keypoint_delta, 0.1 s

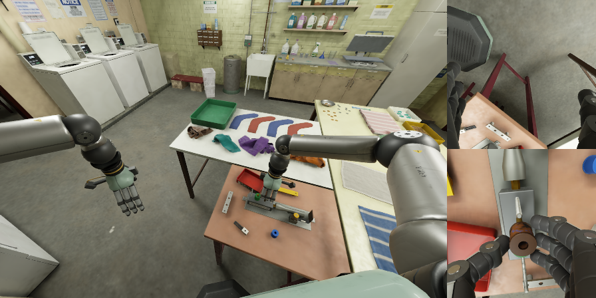R 222 679 393, -2 100 -6, -33 -6 -94, 25, tips 0 -21 145, 23 19 146, 0 22 147, -23 16 146. L -350 526 307, 0 100 1, -41 -1 91, 126, tips 0 76 145, 23 -74 147, 0 -74 147, -23 -74 147. Base. Camera 1658, 0 69 73, 100 0 0

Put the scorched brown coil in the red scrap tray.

R500500500495499486505501515t500505499i500498500m500493498r500499500 L500500500 B500500500
